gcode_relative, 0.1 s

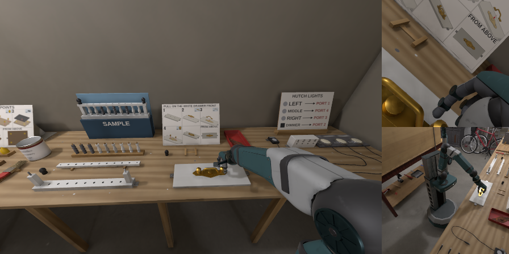R 528 121 904, 0 0 -100, 98 22 0, 14, tips 3 25 125, 26 65 125, 6 44 72. Base. Head 12 31. Camera 28 191 1451, 84 17 -52, 20 -98 0

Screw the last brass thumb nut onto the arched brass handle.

G91 G1 X0.0 Y0.0 Z0.0 A0.0 B0.0 C0.0 S2.3
M100 (thumb) 2.9 3.4 0.1
M100 (index) -2.7 -3.2 -0.4
